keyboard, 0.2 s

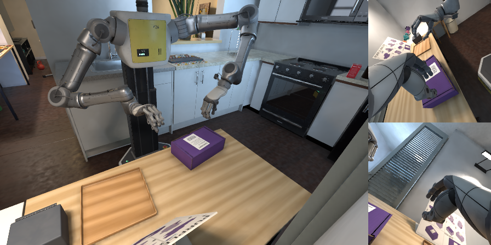R -91 404 604, 57 50 -65, 33 -87 -38, 39, tips 14 23 134, 25 79 135, 7 78 135, -11 79 132. L 151 420 764, 1 100 -1, 75 0 66, 40, tips 14 -23 134, 24 -78 136, 6 -79 135, -11 -80 131. Base. Camera 1397, 3 53 85, 100 -5 0

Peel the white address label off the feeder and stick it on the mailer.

R> x1 L> d17 r12 w15
